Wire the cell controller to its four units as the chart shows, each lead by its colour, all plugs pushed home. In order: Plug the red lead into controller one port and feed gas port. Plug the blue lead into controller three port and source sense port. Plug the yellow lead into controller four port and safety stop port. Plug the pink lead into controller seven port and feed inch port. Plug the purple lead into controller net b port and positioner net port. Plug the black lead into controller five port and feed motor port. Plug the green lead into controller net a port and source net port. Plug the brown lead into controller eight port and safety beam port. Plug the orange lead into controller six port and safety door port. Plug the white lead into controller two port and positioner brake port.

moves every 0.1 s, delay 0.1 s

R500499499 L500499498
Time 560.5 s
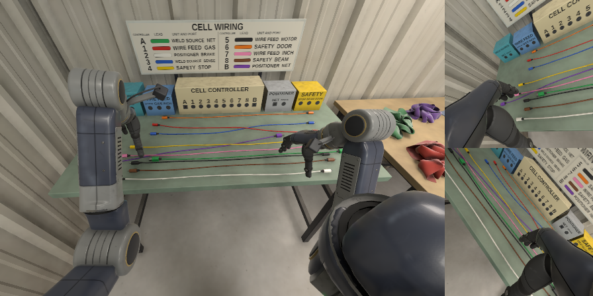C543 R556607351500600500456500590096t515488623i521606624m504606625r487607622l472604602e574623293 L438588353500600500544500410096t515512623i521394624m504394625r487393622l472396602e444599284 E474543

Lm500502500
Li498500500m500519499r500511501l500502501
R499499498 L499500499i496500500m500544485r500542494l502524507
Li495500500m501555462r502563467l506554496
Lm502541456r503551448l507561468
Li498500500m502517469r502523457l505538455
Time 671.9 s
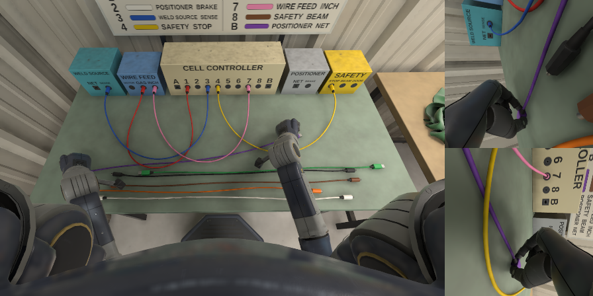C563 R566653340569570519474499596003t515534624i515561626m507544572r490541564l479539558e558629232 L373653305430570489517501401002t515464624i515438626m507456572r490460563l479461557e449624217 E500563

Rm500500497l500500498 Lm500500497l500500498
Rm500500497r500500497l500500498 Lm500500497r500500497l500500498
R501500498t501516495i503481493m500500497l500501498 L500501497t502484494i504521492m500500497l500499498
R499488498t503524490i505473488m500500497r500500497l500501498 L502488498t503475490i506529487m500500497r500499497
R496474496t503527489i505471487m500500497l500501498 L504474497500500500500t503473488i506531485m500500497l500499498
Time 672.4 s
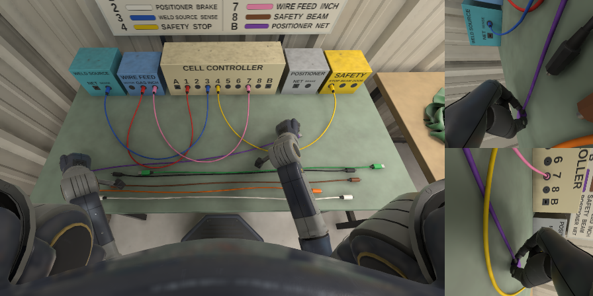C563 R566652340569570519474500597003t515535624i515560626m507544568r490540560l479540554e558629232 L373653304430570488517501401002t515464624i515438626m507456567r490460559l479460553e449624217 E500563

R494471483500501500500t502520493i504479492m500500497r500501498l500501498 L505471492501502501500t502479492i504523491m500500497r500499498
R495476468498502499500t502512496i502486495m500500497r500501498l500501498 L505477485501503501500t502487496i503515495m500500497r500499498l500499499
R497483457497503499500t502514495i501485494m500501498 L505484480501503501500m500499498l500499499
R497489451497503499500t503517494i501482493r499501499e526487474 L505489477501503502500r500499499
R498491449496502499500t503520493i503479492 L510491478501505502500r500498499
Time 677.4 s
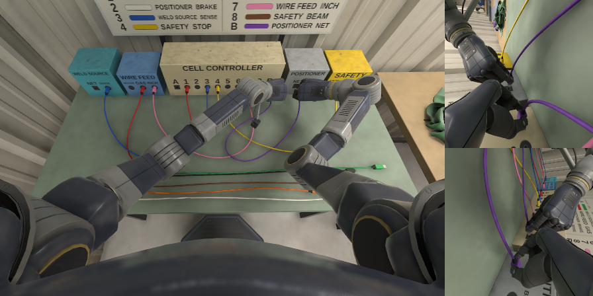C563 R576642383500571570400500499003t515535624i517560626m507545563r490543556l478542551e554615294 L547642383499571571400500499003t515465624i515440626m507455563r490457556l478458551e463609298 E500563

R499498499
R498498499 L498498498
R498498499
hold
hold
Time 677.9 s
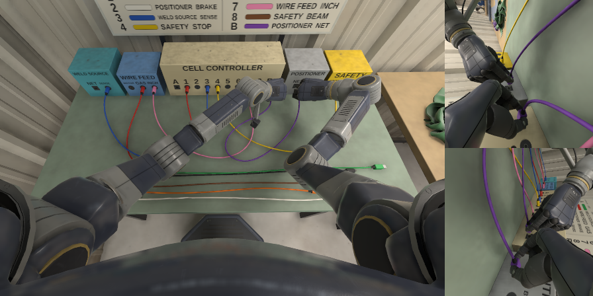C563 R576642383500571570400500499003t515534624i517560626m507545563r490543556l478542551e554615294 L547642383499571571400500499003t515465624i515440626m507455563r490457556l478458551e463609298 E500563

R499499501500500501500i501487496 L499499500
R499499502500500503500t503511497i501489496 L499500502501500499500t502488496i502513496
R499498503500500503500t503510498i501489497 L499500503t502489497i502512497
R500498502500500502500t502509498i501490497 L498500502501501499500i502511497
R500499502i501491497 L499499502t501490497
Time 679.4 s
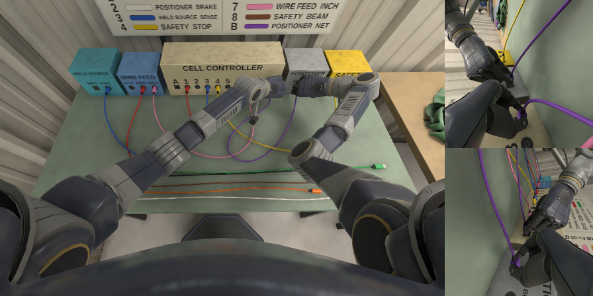C563 R575642387496571570400495499003t518536624i515561626m507545563r490543557l478542551e556612298 L547642388501569572400502500003t516465624i515439626m507455564r489457557l478458552e463607301 E500563

Rt497513496i503482494 L499500502t501488496i502513496
Rt497514495i503481493 Lt501486496i502514496r500500499
Rt497513495 Lt500485495i502516495m500500499
Lt501483494i503517494l500500499
Li503518493
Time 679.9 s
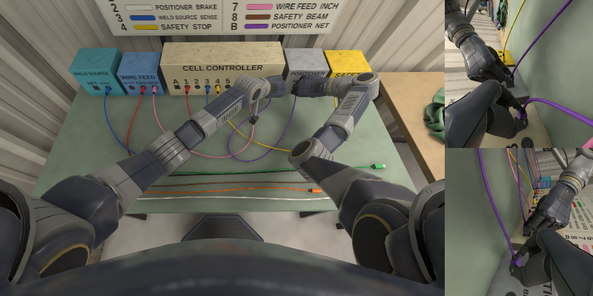C563 R575642388496571570400495499002t518536623i515561626m507545563r490543556l478542551e557611298 L547642388501569572400502500003t516465624i515440626m507455563r490457556l478458551e464606301 E500563

R500498501
R500498498500500500500e497499502 Li503517494
R499499495
R498499493
R499499490t498512497i503484495
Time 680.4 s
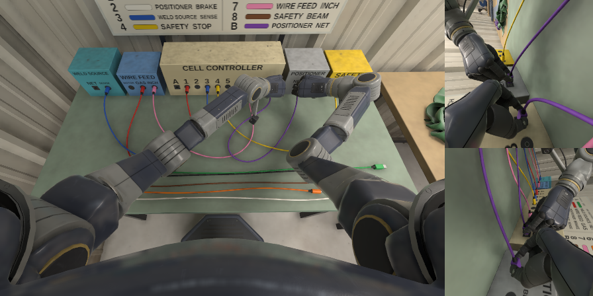C563 R575641386496572570400495499003t515535623i515560626m507545563r490543556l478542551e555612297 L547642388501569572400502500003t516465624i516440626m507455563r490457556l478458551e464606300 E500563

R499499489t499507498i502489497
R499499492t500507499i502491498
Rt501508498i501492498m500500501 Lt500486496i502515495
R499499500r500500501l500500501 Lt499490497i501510497
R499499502t502508497 Lt499489496i501512496
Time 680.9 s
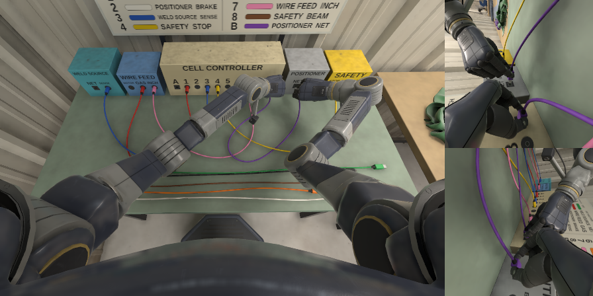C563 R575642383495571570400495499004t513534624i516560626m507545563r490543556l478542551e554614295 L547642388501569572400502500003t516465625i516440626m507455563r490457556l478458551e463606300 E500563

Lt500486496i502514496
Lt500484495i502515495
Lt501483494i503517494
Lt501482494
Lt501483494i503518494
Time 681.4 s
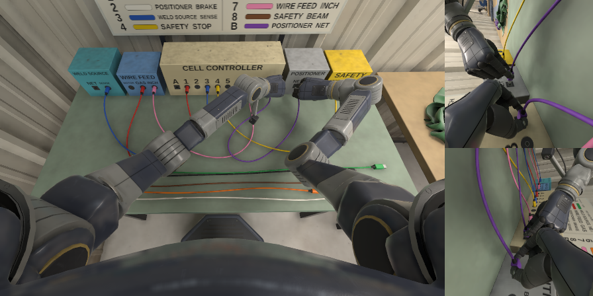C563 R575641383496571570400495499004t514534624i516560626m507545563r490543557l478542552e554613296 L547642388501569572400502500003t515465624i516440626m507455563r490457556l478458551e463606300 E500563

R499499501499500501500
R500499502498501501500
R500499503498501501500t503508498m500500501
R499499503498500501500
R499499502498500501500
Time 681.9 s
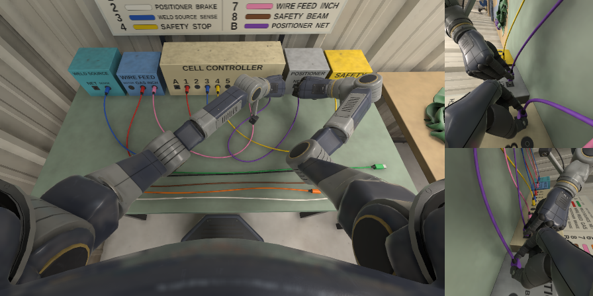C563 R576642385495573568400493500004t515534624i516560626m507545564r490543557l478542552e555612297 L547642388501569572400502500003t515465624i516440626m507455563r490457556l478458551e463606300 E500563

R499499501499501501500
R499499502
R499499502
R499499502
R499499502
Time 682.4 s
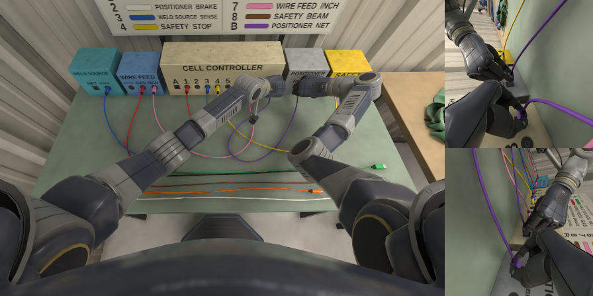C563 R576642386494574567400492501004t516534624i516560626m507545564r490543557l478542552e556611298 L547642388501569572400502500003t515465624i516440626m507455563r490457556l478458551e463606300 E500563

R499499503
R499499503
R499499502
R500499503500500500500t500509498i501490497l501500500
Rt499511497i501488496m500500499r500500499
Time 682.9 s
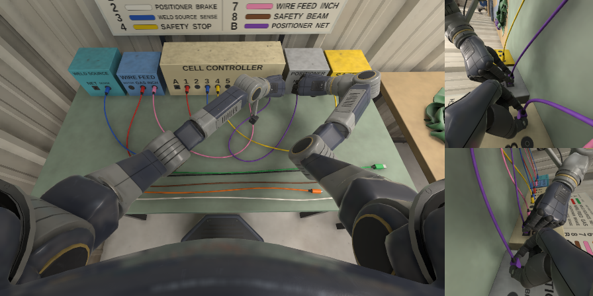C563 R575642388494574567400492501004t517534624i516560626m507545564r490543557l478542552e557610299 L547642388501569572400502500003t515465624i516440626m507455563r490457556l478458551e463606301 E500563

Rt500512496i502487495 Lt501488496i502513495
Rt500513496i502485495l500500499 Lt500492498i501509497
Rt501515495i503484494 Lm500500501l501500501
Rt501519493i503479492 Lt500488497i501511497r500500501
R500498501499498499500t503529487i506469485l501500500 Lt502480493i503518493m500501502
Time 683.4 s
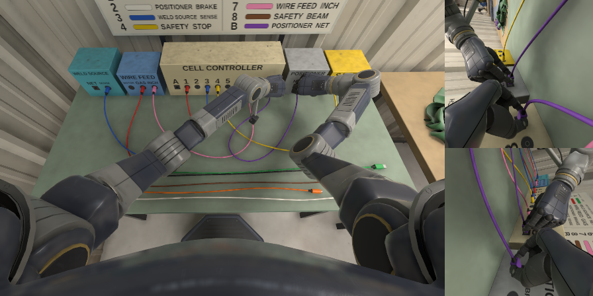C563 R576642388494575566400492501003t516535624i516560626m507545563r490543556l478542551e557609300 L547642388501569572400502500004t515466625i516440626m507455563r490457556l478458551e463606301 E500563

R500498501499497498500t504534483i507465481 L499499501t503472488i505527488
R500498502 L499499502t503468485i506532484m499500500
R500499504500499499500i507465481 L498499503t504465483i507535482r500500499
R500499505t503533484 L498499505t504464482i507536481m500499499
R500499505 L498500506l500500499
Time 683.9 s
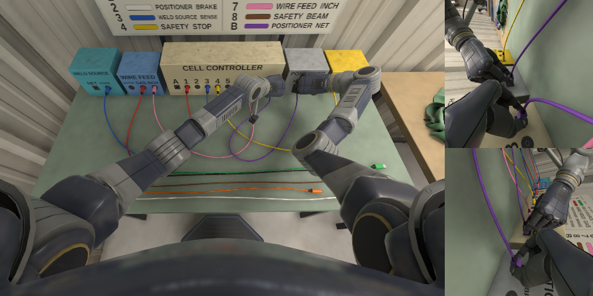C563 R576642389493576565400494497001t517536623i516560626m507545563r490543556l479542551e559608302 L547642389501569572400502500002t516464624i516440626m506455564r490457557l478458552e464606301 E500563

R499499506 L498499507m500500499
R499499507 L497499508t503465482
R500499508 L497500509
R500499509 L496500510
R500499509 L496500509
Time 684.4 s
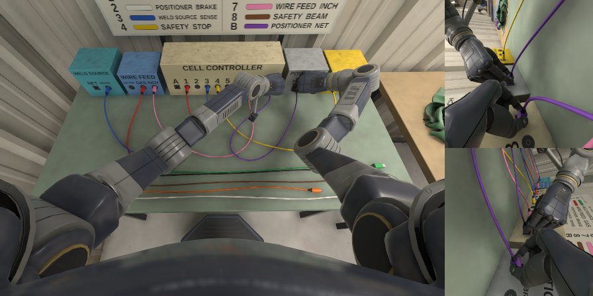C563 R576642391493576565400494497001t517536623i516560626m507545563r490543556l479542551e560607303 L547642391501570572400502500001t517464624i516440626m506455563r490457556l478458551e465605303 E500563

R500499509 L496499510
R499499510
R499499511
Ri506464480
hold
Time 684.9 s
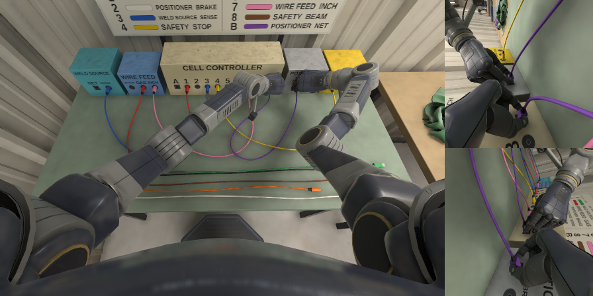C563 R576642393493576564400494497002t518536624i517560626m507545563r490543556l479542551e560605305 L547642392501570572400502500001t517464624i516440626m506455563r490457556l478458551e465604305 E500563

hold
R499499504501501500500t500517493i502480492 L496500508t500481493i503520493
R500499499500500500500t499500500i499500500 L496500506t499500500i500501500
R499499499t500499500i500502500 Lt500502500i500499500
R499496499t501498500i501503500 L496498504t499503500i499498500
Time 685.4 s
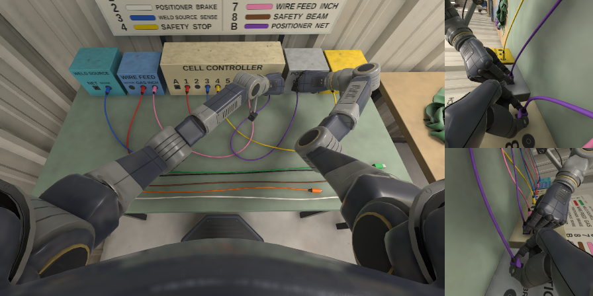C563 R576642391493577564400494496004t517534624i516561626m507545563r490543556l479542551e560606303 L546642391501570572400502500003t518465624i516438627m506455563r490457556l478458551e464604303 E500563

R499486490t501497500i501503500 L498488492t500504500i500498499
R499475479501502500500t500495500i500505500m500500502r500499502l500499501 L497476480500499500500t499507500i499496499m500500502r500501502l500501501
R498472471500507500500t498496500i499503499m500499506r500498504l501497503 L496472470500496500500m500503504r500503503l501502505
R498475468499512500500m499500506r500499503l500498505 L491475467500491500500t498503500i499499499m500500505r500502506l500501504
R502484470499515500500i499500500m499500506r500499507l500499503e480516481 L478484469499487500500t499501500m500502506r500501504l501502504
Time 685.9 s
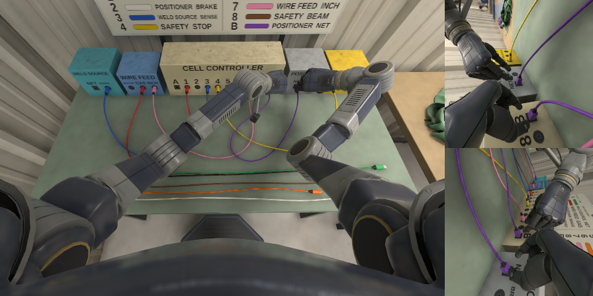C563 R576632381498576565400494504011t517529624i516566625m507544567r490541559l479539553e555611298 L545632382498569572400502496012t516472624i515433626m506457566r490459559l478460554e461608299 E500563

R507492474500516499500m499500505l500500502 L464492472499484500500t499500500i500501500m500500507r500500503l501501504
R509497478500516499500t499499500m500499504r500499505l501500502 L456497475500483500500r500500502l501500504
R508499480500515500500m500500502 L454499477500483500500r500500502
R509499480500514500500m500500502l500500502 L453500478500483500500m500499502r500500502
R509499481500513500500m500500501l500500502 L453500479500483500500r500500502l500500501
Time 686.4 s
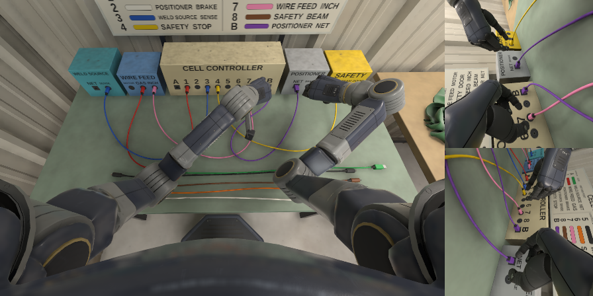C563 R581629368518576562406495533012t515528624i515566626m506544573r490540566l479539557e547620287 L523629369478570568406503467012t515472624i515433626m506457573r490460564l479461559e454621285 E500563

R510500482501512500500 L453501479500484500500r500500502
R510501482501512499500l500500502 L452502480500484501500
R509501482500513499500 L452502480500483501500
R509501483500513499500 L452502480500483500500
R509502483500513500500 L452502480500484500500
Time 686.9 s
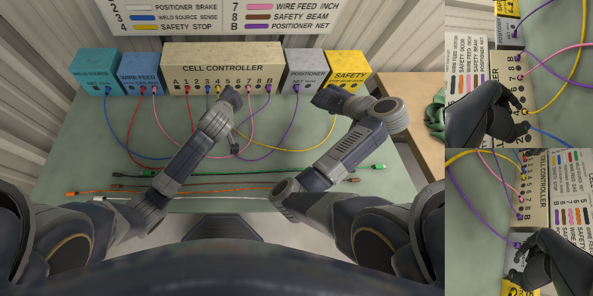C563 R587629358533576556417495555012t515528624i515566626m506543574r490540566l478539560e544625276 L497630358459570559421504439012t515472624i515434626m506456574r490460566l479461560e447629267 E500563

R509502482500513500500 L452502480500484501500
R510501481500513499500 L453503480500484501500
R510502481501512499500 L453503480500484501500
R510502481501513499500 L453503479499484501500
R510502480500513499500 L454503478499485500500
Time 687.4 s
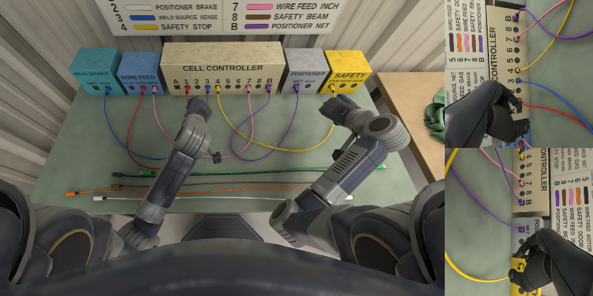C563 R594631348546575547433495574012t515528624i515566626m506543574r490540566l478539560e544629262 L470631347443570544442504418012t515472624i515434626m506456574r490460566l479461560e444631250 E500563

R509503478500513499500 L454503477500485500500
R509503477500514499500 L454504476500485501500
R509503476500514498500 L455504475500486501500
R509504474500514498500 L457504474499486500500
R509505472500514498500e520493453 L458505473499487500500
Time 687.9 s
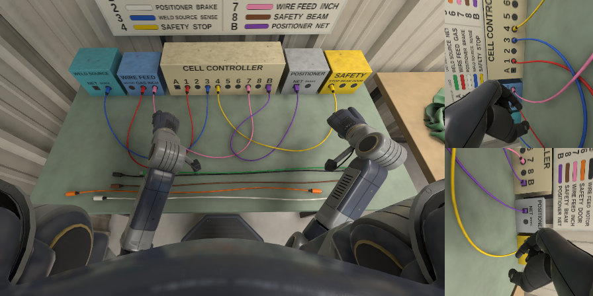C563 R600632335559574533455497589012t515528624i515566626m506543574r490540566l478539560e549631242 L444633333434570526467504406012t515472624i515434626m506456574r490460566l479461560e444629232 E500563

R509506470500515498500 L459506471499488501500
R508507468500515498500 L460507468499488501500
R508507466499516498500 L461508467499488500500
R507507466499515498500 L463508468498489500500
R507507469499514498500 L466507471498490500500e514486476
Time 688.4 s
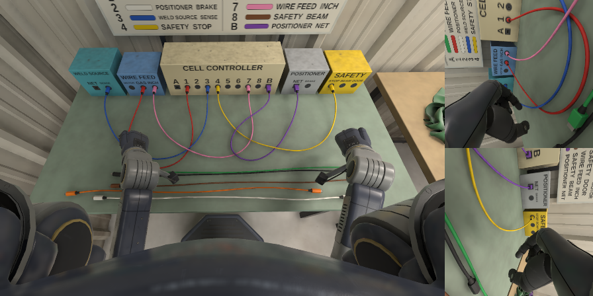C563 R605636318568572514482499598012t515528624i515566626m506543574r490540566l478539560e556625218 L421637316429570509490502401012t515472624i515434626m506456574r490460566l479461560e447623214 E500563

R506506474499512499500 L472506476499492500500
R505504480499509499500 L479504481499494500500
R502503489499505499500 L488502489
L496501497500499500500
hold
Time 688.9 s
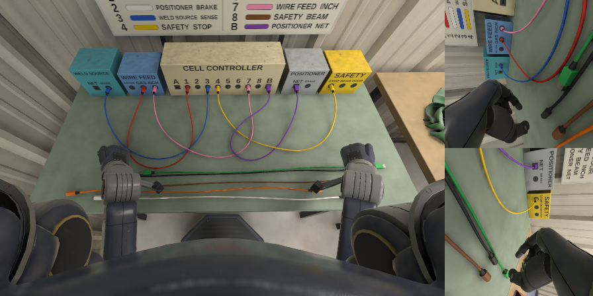C563 R607639307571570501498500600012t515528624i515566626m506543574r490540566l478539560e554619208 L410639306429571500500500400012t515472624i515434626m506456574r490460566l479461560e453617205 E500563

hold
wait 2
R501500500 L500500500
hold
L501501500
R500500499
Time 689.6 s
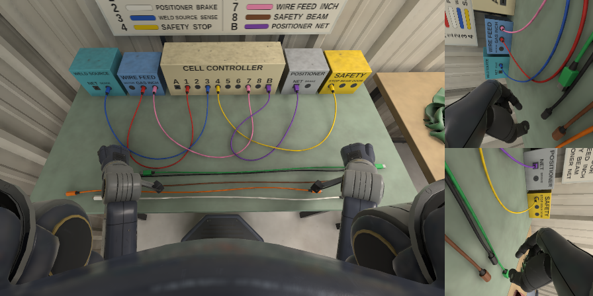C563 R607639307571570501498500600012t515528624i515566626m506543574r490540566l478539560e554620208 L410639306429571500501500400012t515472624i515434626m506456574r490460566l479461560e453617205 E500563

L500500500
hold
R506504498 L500503498500501500500
R517511495 L500510496500504500500
R525516493501500501500 L501515494500506500500
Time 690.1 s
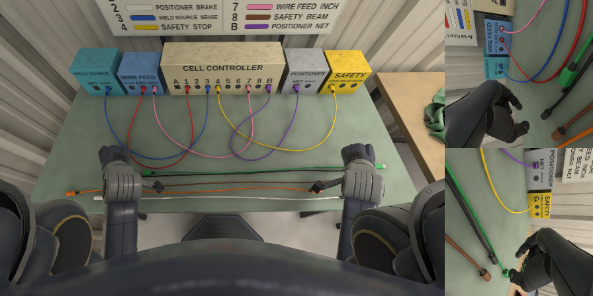C563 R609639306571570501498500600012t515528624i515566626m506543574r490540566l478539560e554619208 L410640306429571500500500400012t515472624i515434626m506456574r490460566l479461560e453617204 E500563

R527518492 L501516494500507500500
R521519493 L501515495500505500500
R511519496500501500500 L500512497500503500500
R503515501 L500509499
R498511507 L500508500
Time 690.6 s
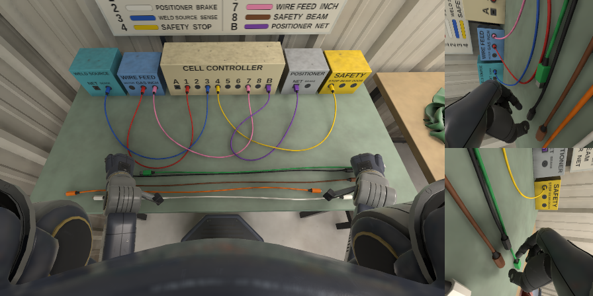C563 R620650303570571501499500600012t515528624i515566626m506543574r490540566l478539560e555619207 L411648304429570507490500400012t515472624i515434626m506456574r490460566l479461560e452611198 E500563

R492506509 L499507500
R484502508 L500505500
R477501505 L500504500
R474501501t500500501 L500503500
R478502499 L499504500
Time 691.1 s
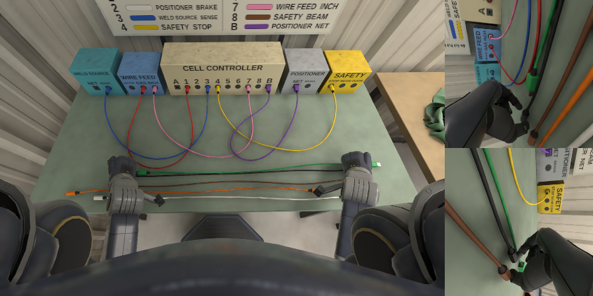C563 R614653307571571501499499600012t515528624i515566626m506543574r490540566l478539560e552620209 L411651304429571507490500400012t515472624i515434626m506456574r490460566l479461560e453611198 E500563

R486503499 L500505500
R492503500i500500499 L500504500
hold
R499503499 L500502500
Rt501506500i501496500 Lt500496500i500505500
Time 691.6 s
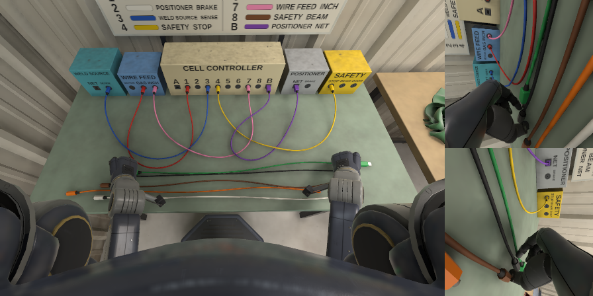C563 R608653307571571501499499600013t514528625i515567625m506544574r490540566l478539560e550619207 L411653304429570507490500400012t515472624i515434625m506456574r490460566l479461560e453611198 E500563

Lt500495500
Rt501506499 Lt501495500i501506500
Rt501506500i501495500 Lt501495500i501507500
R499503499i501494500 Lt500495500i501508499
Rt500504500i501494500 Li501509499
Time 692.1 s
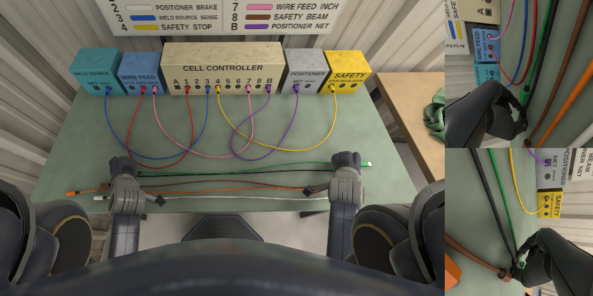C563 R608653307571571502499499600005t515534624i515566626m506543574r490540566l478539560e550619207 L411653304429570507490500401005t515467624i515437626m506456574r490460566l479461560e453611198 E500563

Rt501505500i501493500 Lt500499499i501506498
Rt501506498i501492498l501500499 Lt501494498i502510497m500500499r500500499l500500499
Rt501512496i502486496m500500497r500500497l501500497 Lt502488496i503515495m500500497r500500497l501500497
Rt502518494i503481494 Lt502485495i503516494
Rm500500497r500500497l501500497 Lm500500497r500500497
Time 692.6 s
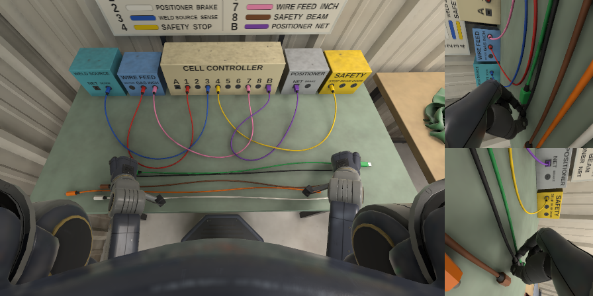C563 R607653307571571502499499600001t514537625i515563626m506544574r490540565l479539559e550619207 L411653304429570508490500401002t515465624i515440626m506456573r490460565l479461559e453611198 E500563

Rm500500497r500500497l501500497 Lt501487496m500500497r500500497l501500498
Rm500500497 Lm500500497l501500498
Rm500500497r500500497l500500498 Lm500500497r500500497l500500498
Rm500500497r500500497l500500498 Lm500500497l500500498
R500501498 L500500498m500500497r500499497l500500498
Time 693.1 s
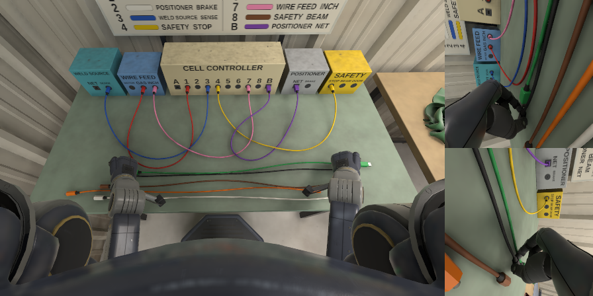C563 R607653307571571502499499600000t514539625i515563627m506544568r490540560l479539554e550619207 L411653304429570508490500401002t515465624i516440626m507456568r490460560l479461555e453611198 E500563

R498489498m500500497r500501498l500501498 L501488499
R496475497500500500500 L503475498500500500500m500500497r500499498l500499498
R494468488501498499500t502512496i503486495m500500497r500501498 L506469489500499501500t501490497i501511497m500500497r500499498
R491470477500495498500t501509498i502489497m500501498r499501499l500501499 L508471480500499502500t501494498i500507498m500499498l500499499
R483476478500491498500t501509497m500501499r499502500l500501500 L506477482499502503500t501493498i501508498r499498500l500499500
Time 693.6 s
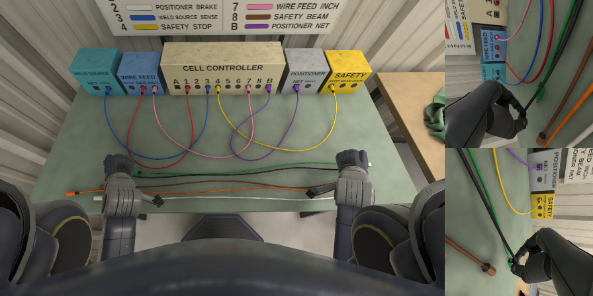C563 R605642303571570503497499600000t515538625i516562626m507544564r490541557l479540552e551617203 L413642301429570507491500400002t515465624i516440626m507456564r490459557l479460552e453609195 E500563

R475481488500487498500t501512496i501487496r499502500 L504482492498506503500t502492497i502510497
R468484507499484498500t501511497i501489497l500501500 L500484510498510503500t501492498i501509498l500499500
R464485523499483498500t501510497i501490497m500500501 L497485525497513503500t501493498i501508498m500500501
R463487532499483498500t502510497 L497485534497514502500m500501502r500500501l501500501
R464488534498484498500r500500501l501499501 L497486536498514501500t501492498
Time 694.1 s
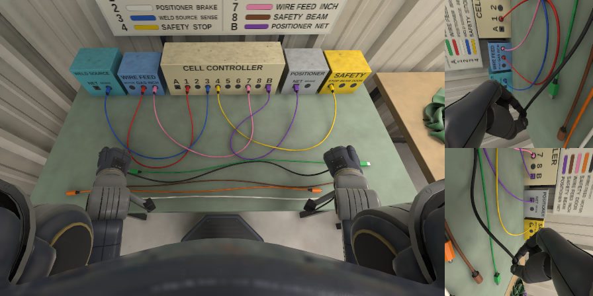C563 R589632306570567522469500595001t514537625i515562626m507545564r489543557l478542552e557607194 L413632305427566517474495404003t515466624i516441626m507455564r490457557l478458552e446608195 E500563

R465487534498484498500t502511497i502489497m500500501 L496486535498514502500t501491497i502510497l501500500
R466487533499484498500 L496486535498515502500t501489497i502511496m500499499r500500499l500500499
R466489533499484498500t502512496i502488496r500500499 L497487535498515501500t501488496i502512496m500499498
R464490533499484499500t502514495i502486496m500500499l500501499 L496488535498515502500t502487496i502513495r500500498l500500499
R463490533499484499500t502515495i502485496 L495490534499515502500t502485495i502514495
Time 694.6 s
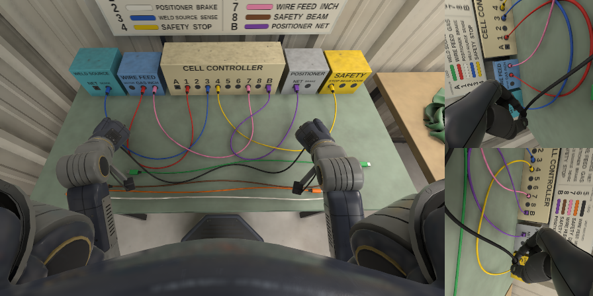C563 R569625326563565541442505581001t514537625i516562626m507545565r490542558l479541553e563622214 L412625325432565534449491415003t515466624i516441626m507455564r490457557l478459552e441625220 E500563

R463492532499483498500t502516494i502484495m500500498r500501499l500501499 L495492532499515501500r500499499
R463495530499483498500t503517494i503482494r500501499 L496494531498516501500
R462496529499483499500 L495495530498516501500t501486495
R460499528499483499500r500500499 L495498528499516501500
R459502527499483499500t502517494 L495502527499517501500
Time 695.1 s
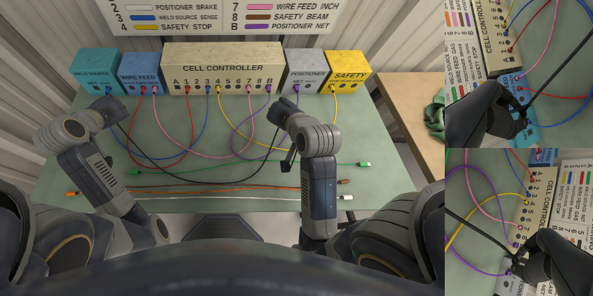C563 R548622344549565558419509558001t515538625i516562627m507545563r490543557l478542551e554631239 L410621344443565551426487434002t516465624i516441626m507455563r490457556l478459551e451631253 E500563

R459505525498484499500 L494506525498517501500
R458507523497484498500 L495508523498517501500t501488496i502513496
R458510522497483498500 L495510521498517501500t501486496i502514495
R459511521498484499500 L495512520498517500500t501490497i501510497m500500499
R461513521498485499500 L495513520498517500500t501493498i501507498m499500500
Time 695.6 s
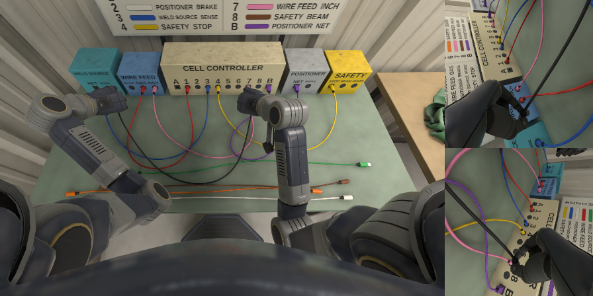C563 R524627358532567568406515530001t515538625i516562627m507545563r490543556l478542551e544630256 L408626358462567564409484462002t516465624i516441626m507455563r490457556l478459551e450626275 E500563

R462514522498485499500 L496514521498517500500m500500501r500501501
R468516524498486499500e483492524 L496517523498516501500m500501502l501500501
R475519525498487499500 L496520524499514501500t500493498r500501502
R486522525499490500500 L497522525499512500500t500492498
R497522526499494501500 L499522525499509500500t500491497i501509497
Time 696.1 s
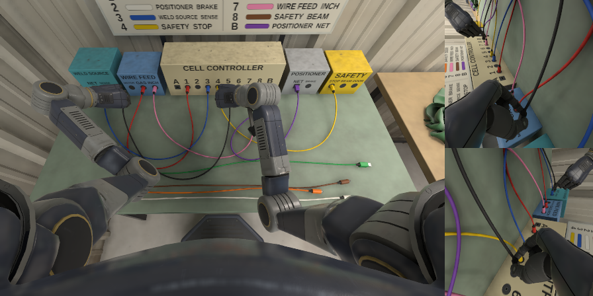C563 R505636372515569571402518504001t515538625i516562627m507545563r490543556l478542551e536626268 L406636372482569570402483492002t516466624i516441626m507456565r490458558l479459552e443619288 E500563

R502515525499497501500 L500514524499505500500t501489497i502511497m500499499r500499499
R502506522 L500505522500502500500t501488496i502512496r500499498l500500499
R502501512 L500500513t501487496i502514495
R502499503501500500500 Lt501489497i502513496m500500499
Rt503515495i501485495 Lt501490497i502511497
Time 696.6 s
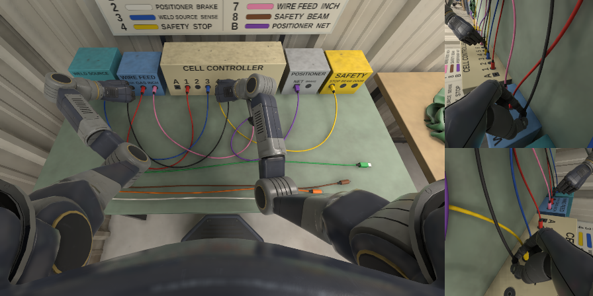C563 R505642383512570571402517499001t515538625i516562627m507545563r490543556l478542551e534622277 L406642382487570571401483499002t516465624i516441626m507455564r490457556l478459551e437613295 E500563

Rt503511497i501489497 Lt500493498i501507498
Rt502510497i500490497m500500501 Lm500500501r500500501l500500501
Rm500500502r500500501l501499501 Lm500500502
L502499499r500501501
Rr500499502
